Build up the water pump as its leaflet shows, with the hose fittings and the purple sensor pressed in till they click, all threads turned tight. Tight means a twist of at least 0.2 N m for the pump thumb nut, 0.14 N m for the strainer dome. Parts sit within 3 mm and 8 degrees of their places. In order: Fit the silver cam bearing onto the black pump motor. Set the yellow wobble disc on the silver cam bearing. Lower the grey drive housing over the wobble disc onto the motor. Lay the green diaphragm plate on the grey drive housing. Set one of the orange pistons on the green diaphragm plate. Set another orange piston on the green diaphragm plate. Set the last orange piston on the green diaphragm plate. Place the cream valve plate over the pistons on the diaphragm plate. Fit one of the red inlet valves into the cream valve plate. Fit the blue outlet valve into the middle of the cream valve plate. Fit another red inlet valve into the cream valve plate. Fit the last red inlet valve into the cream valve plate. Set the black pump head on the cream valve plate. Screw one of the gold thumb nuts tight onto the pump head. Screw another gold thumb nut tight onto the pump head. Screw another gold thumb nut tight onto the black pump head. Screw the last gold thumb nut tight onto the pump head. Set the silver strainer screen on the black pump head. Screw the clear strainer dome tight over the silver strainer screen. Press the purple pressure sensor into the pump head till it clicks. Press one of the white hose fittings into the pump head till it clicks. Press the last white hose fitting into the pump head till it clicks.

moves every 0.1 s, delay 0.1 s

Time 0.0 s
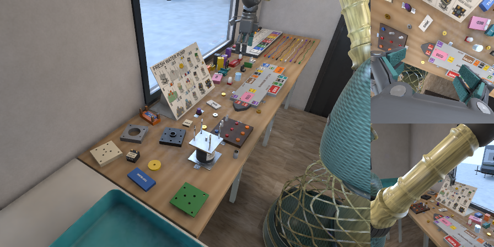C539 R569601526500600500544501590112e681524566

hold
R500498500
R500494500e500494500
R500489499e500488500
R500484499e499483500
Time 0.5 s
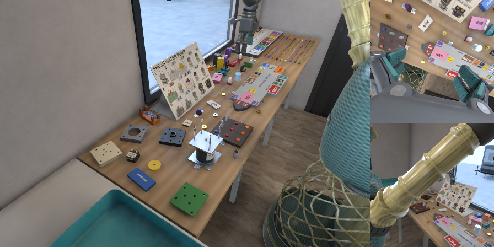C539 R569599526500600500544501590112e681524566

R500479499e500480500
R500475500e501478499
R500475500e501478499
R500476499e500479499
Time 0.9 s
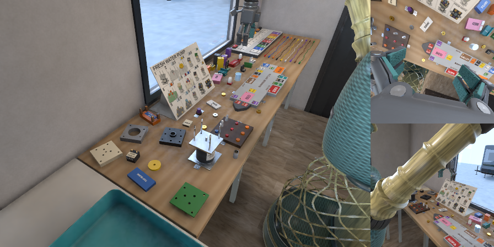C539 R569589526499600500544501590112e681515565

R500480499e500480500
R500481499e500480500
R500480500e500480500
R500480500e500480500
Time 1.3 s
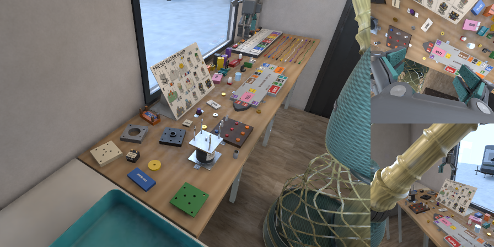C539 R569579526499600500544501590112e681503565

R500480499e500480500
R500480499e500480500
R500481500e499480500
R500481500e499480500
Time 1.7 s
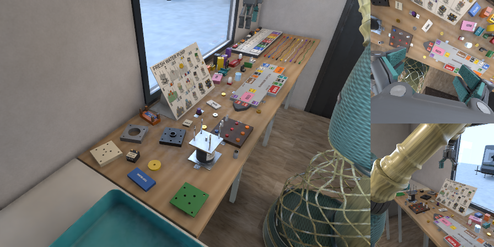C539 R569570526500600500544501590112e681495565

R500480499e500480500
R500479499e500480500
R500479499e500480500
R500480500e500480500
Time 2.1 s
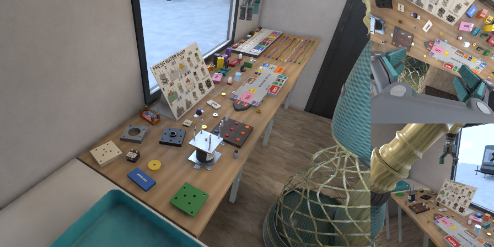C539 R569561525499600500544501590112e681486565

R500480500e500480500
R500480500e499480500
R500483499e499481501
R500488499e498484502
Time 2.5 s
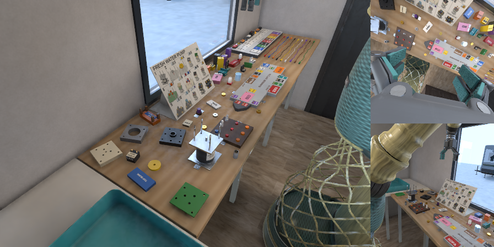C539 R569553526500600500544501590112e681479565

R499494500e499491501
R499498500
hold
hold
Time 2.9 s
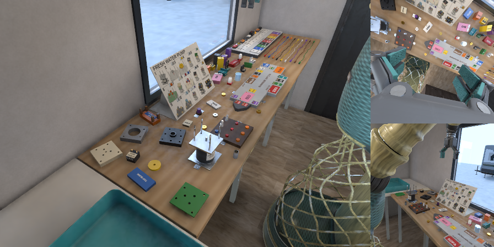C539 R569551526500600500544501590112e681475566

hold
hold
B500500502
B500500507
